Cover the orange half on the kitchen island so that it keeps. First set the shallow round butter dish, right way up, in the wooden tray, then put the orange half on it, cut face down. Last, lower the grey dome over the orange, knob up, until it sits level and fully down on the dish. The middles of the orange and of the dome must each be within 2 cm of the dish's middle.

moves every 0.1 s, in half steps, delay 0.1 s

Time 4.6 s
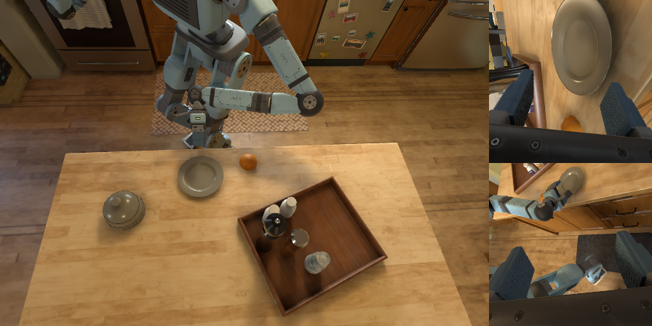C561 R390631467547557432412539472094e319684535 L471718388505553415496585553077e567678412

L500502500500500500497
L500500500500500500497
hold
hold
hold
L499514488
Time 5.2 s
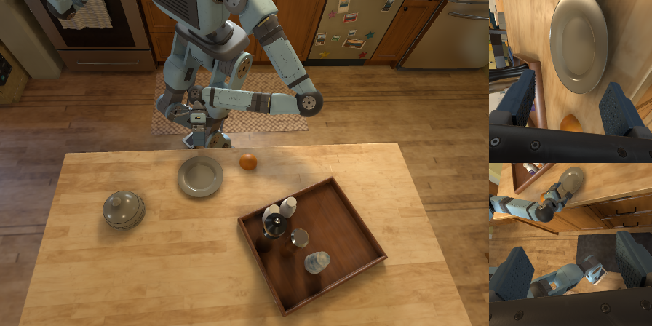C561 R390631467547557432412539472094e319684535 L472718389505553415497585553074e567679413

L500526476
L502532472
L502530472
L502520476
L502510480
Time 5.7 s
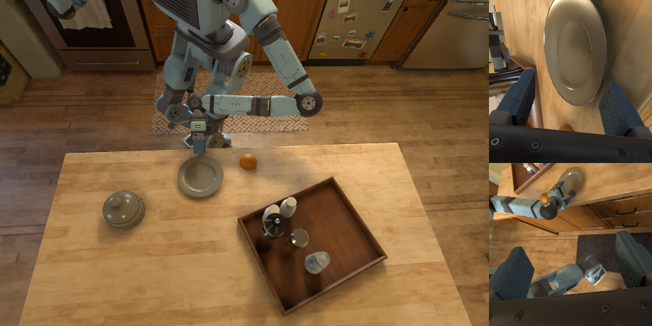C561 R390631467547557432412539472094e319684535 L472725382506553415497585553074e567679413

L501506482
L501506482
L501504488
hold
hold
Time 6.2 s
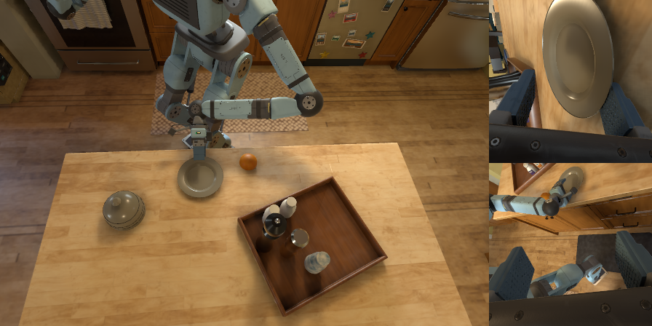C561 R390631467547557432412539472094e319684535 L472726378505553415497585553074e567679412

L500498500500500502460
L500498500500500500460
L500500500500500500460
L500500500500500500460
L500500500500500500460
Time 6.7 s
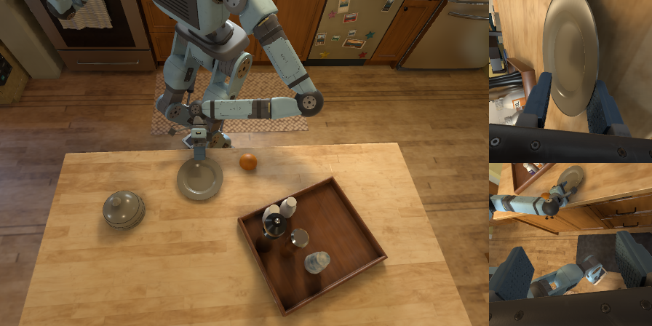C561 R390631467547557432412539472094e319684535 L472726378505553415496585553031e567678412

L500500500500500500476
hold
hold
hold
hold
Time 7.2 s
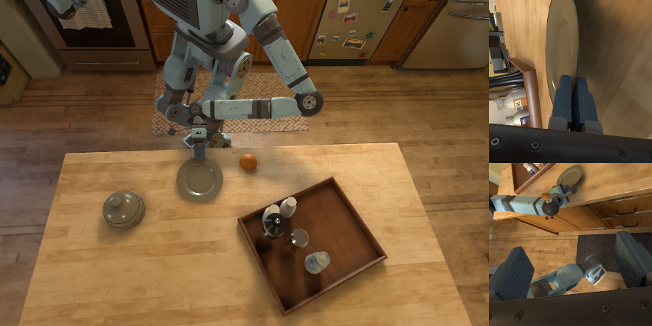C561 R390631467547557432413539472094e319684535 L472726378505552415496585552004e567679412

L500472500
L504442500504502500500
L515414493
L531404490498504500500
L553410482498504500500
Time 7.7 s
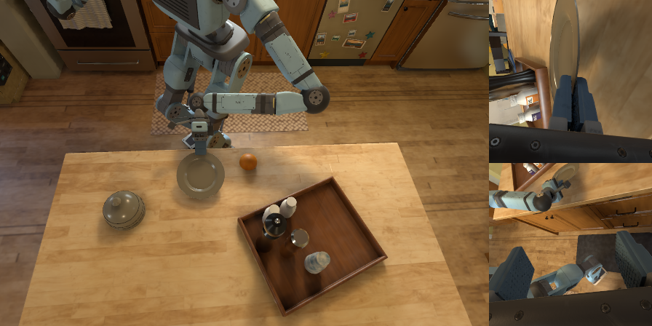C561 R390631467547557433413539472094e319684535 L475713377504554416497584554004e570671410

L572424472498504500500
L582438466
L585444461498502500500
L587448463498504498500
L592448465
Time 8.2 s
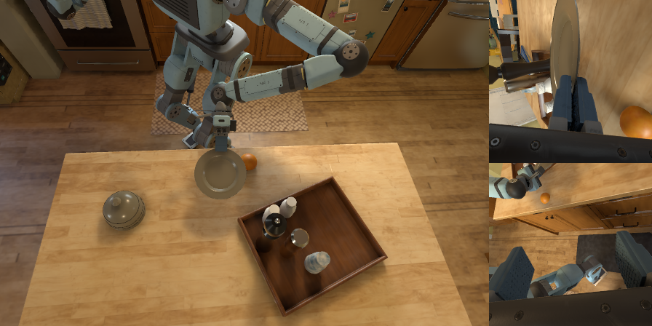C561 R390631467547557432413539472094e319684535 L498693368500554416500584554004e585620414

L592448473498502500500
L595448481500502500500
L597450486500502498500e496370575
L597454486498502498500e500398580
L601460482498502500500e502422578
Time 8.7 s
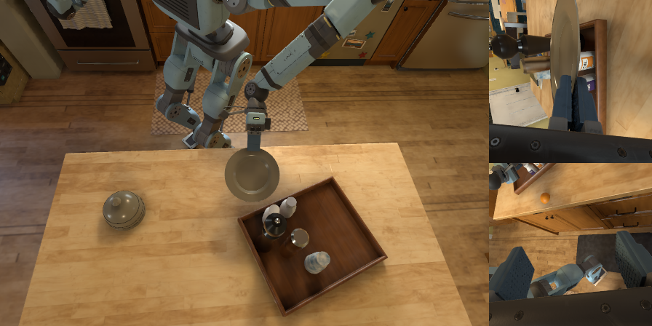C561 R390631467547557432413539472094e319684535 L521681363498555417501583555004e585586428

L602468476498502500500e505446570
L602480468498504498500e513470559
L602492464e522496548
L599504462498502500500e529516536
L597518460500502500500e534534523
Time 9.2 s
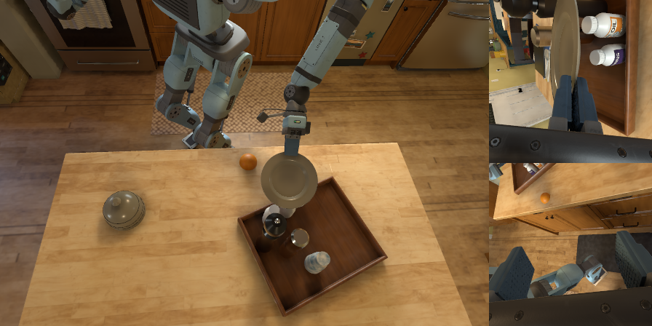C561 R390631467547557432413539472094e319684535 L549676355495555417503584555004e587573446

L591536461500502498500
L583550461498504498500
L577562460498504500500
L573568460
L569570463500502500500e534594495
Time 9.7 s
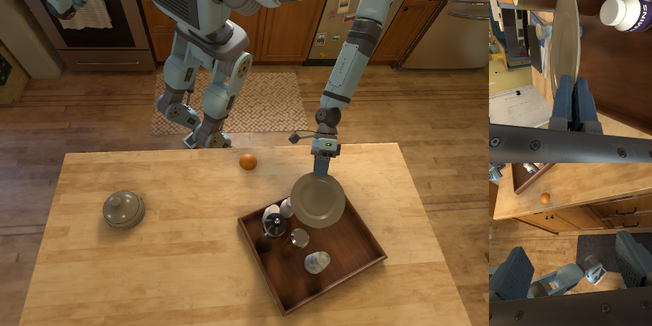C561 R390631467547557432413539472094e319684535 L573689344492556417505583555004e597589449

L565570465e535602505
L560574467498502500500e526604498
L550578472e515592493
L531578484e507578487
L511572493498500500500e501562484
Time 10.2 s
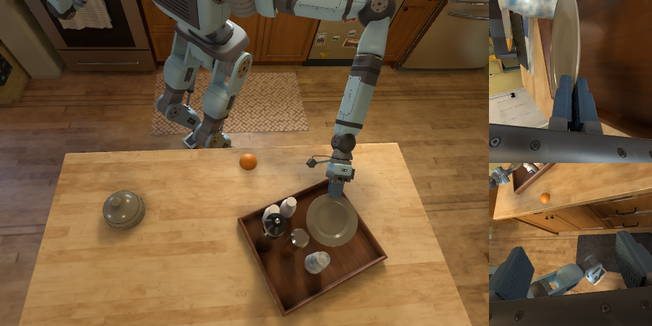C561 R390631467547557432412539472094e319684535 L589710335490556418506583556004e605615447

L500556500e497540484
L498538502502502500525
L498520502506502500500
L500512502510500499540
L500510496514500499533
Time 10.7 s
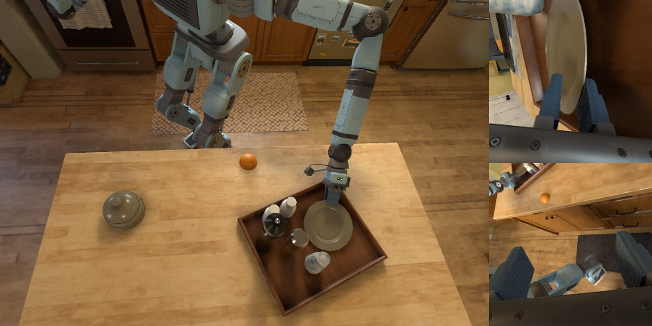C561 R390631467547557432412539472094e319684535 L589722335490558419507581558032e604626444

L497510492514500499537
L497510490514500497500
L499510492514500497500
L500508494
hold
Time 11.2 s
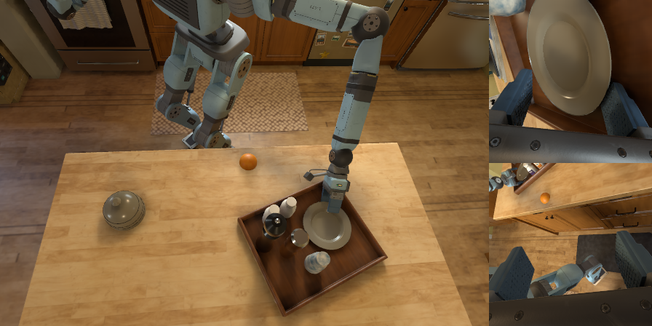C561 R390631467547557432413539472094e319684535 L589725333491568427509573568080e601622436

hold
hold
L501484516
L502466530500498502500
L504446530503492510500
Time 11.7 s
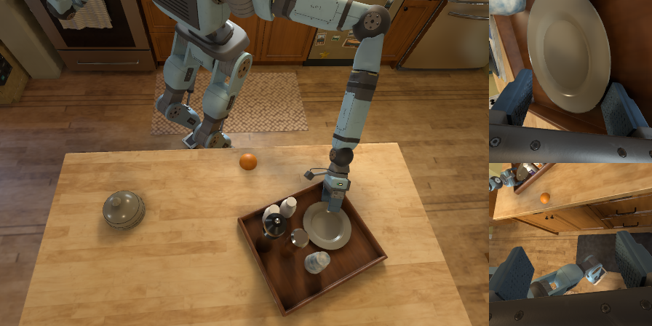C561 R390631467547557433412539472094e319684535 L590722336491568427507573568080e601617438

L498430520503486518500
L483432513504482524500
L465444513504480528500
L441468517504478530500
L421490522504478530500
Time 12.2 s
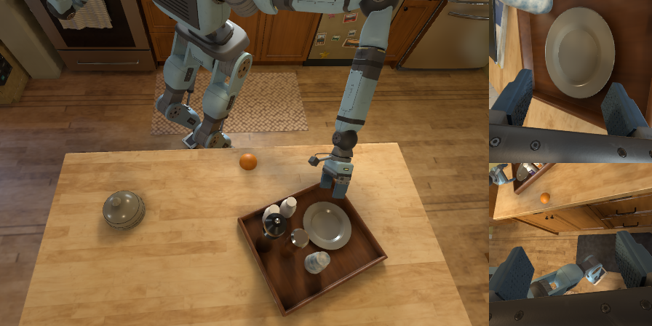C561 R390631467547557432412539472094e319684535 L582706341488568428479569569080e599602442

L410502523506478530500
L406506523506478530500
L406510525504478530500e488496479
L408510529504478530500e497510486
L413510537504478530500
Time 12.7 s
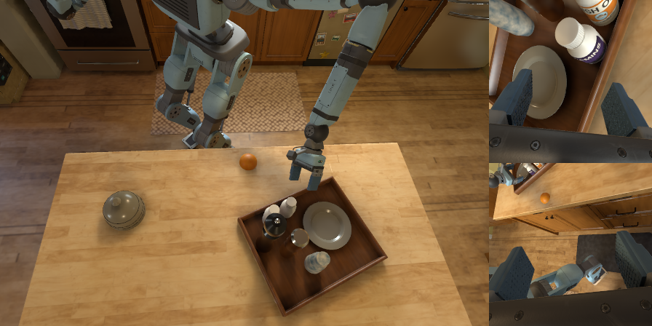C561 R390631467547557432413539472094e319684535 L559708347484568428450557565080e595597436

L415512545504478530500
L422512550504478530500
L428514556504480530505
L437514561506480530500
L445514562506478530509
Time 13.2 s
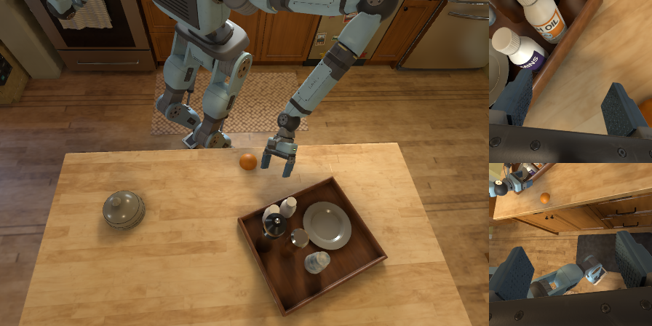C561 R390631467547557432413539472094e319684535 L538711361481566428424536554083e596602434

L449516566504478530500
L449518572504478530503e508532499
L454518578504478530500e506532498
L458518577504480528500e501530490
L469514565504484522500
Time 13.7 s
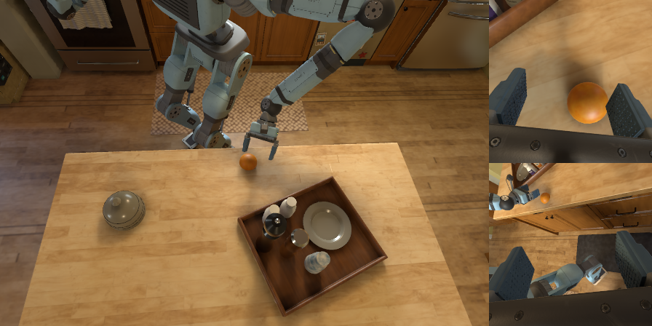C561 R390631467547557432413539472094e319684535 L523716383478563426406508534092e597611433

L478512548503488516500
L488508525503494510500
hold
L500500500
hold
L500504498
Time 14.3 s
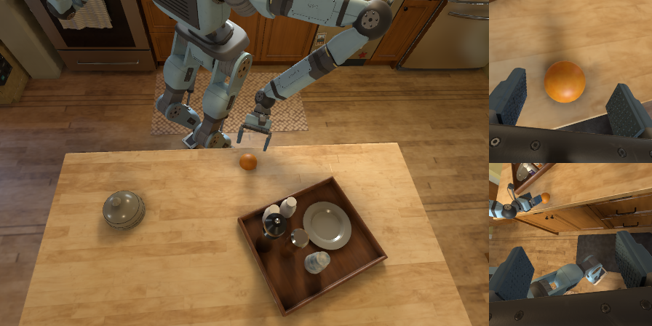C561 R390631467547557432412539472094e319684535 L520717389477562425404499529092e597614431

L497520486500500498500
L494538472
L491550465
L491550467
L494542474
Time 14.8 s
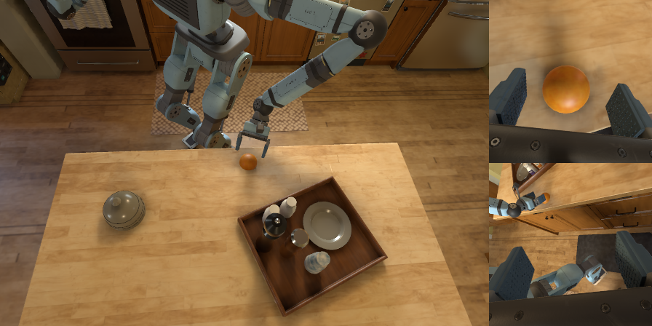C561 R390631467547557432412539472094e319684535 L519725384477563425404500529092e594620425

L497530484
L498514494
hold
L500500500
L500500500500500500470
hold
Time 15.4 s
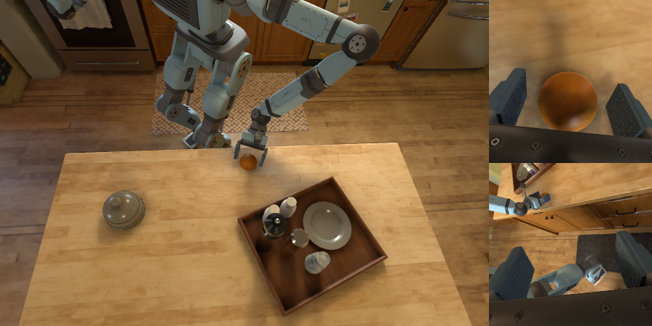C561 R390631467547557432412539472094e319684535 L518731380477563425404500529092e591625421

hold
hold
hold
hold
hold
hold
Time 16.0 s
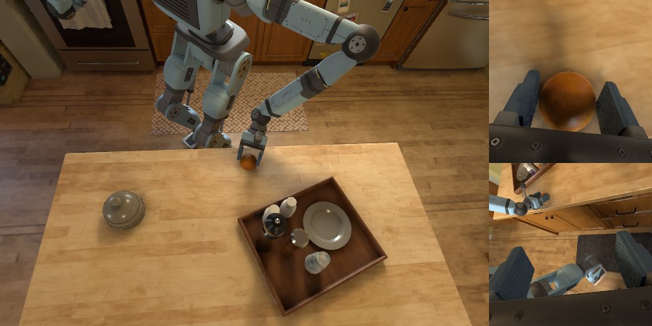C561 R390631467547557432412539472094e319684535 L518732380477563425404500529065e591625421

L502472500500496500496
L504444498500490500500
L518422495500486500500
L535414487500484500500e533444564
L562432477500482500500e531444568
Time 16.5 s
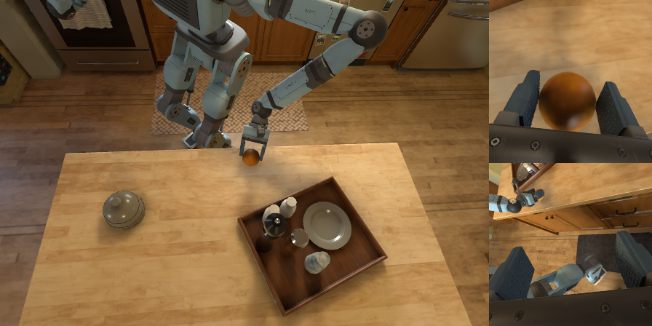C561 R390631467547557432413539472094e319684535 L522716378485563424402500520065e596615430

L584458467500482500500e523454560
L595480463500482500500e518462551
L599490460498484500500
L597494460498484500500
L597494460500484498500
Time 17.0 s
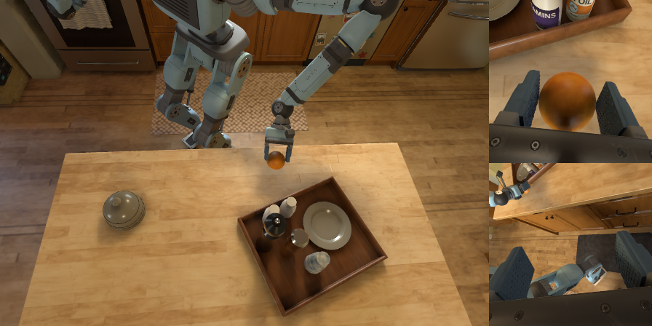C561 R390631467547557432413539472094e319684535 L545710370496563422400500505065e601606442

L595496457500484498500e506488520
L592498449500484500500e505496514
L588500439500484500500
L581502434500482500500
L570506424500482500500
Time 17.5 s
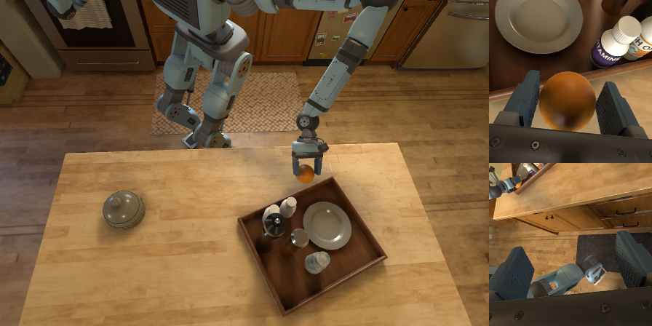C561 R390631467547557432412539472094e319684535 L570710355508563423400500490065e601603445

L562510419500482498500
L551512412500482498500e484528453
L541514409500484500500
L531514405500484500500
L523516408500484498500
